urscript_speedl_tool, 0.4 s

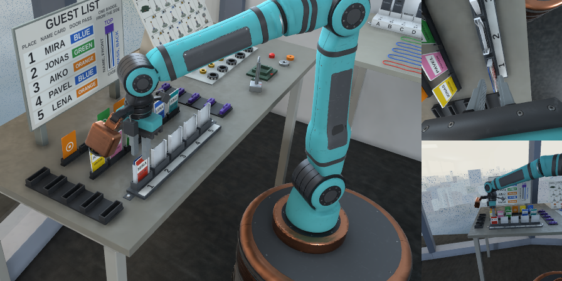R -140 775 1055, 0 100 0, 87 0 -50, 24. Camera 1666, 3 57 82, 100 -6 0

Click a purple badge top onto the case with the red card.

speedl(in_tool([0.096, 0.002, -0.027, 0.00, 0.00, 0.00]), a=5)
rq_move(200)
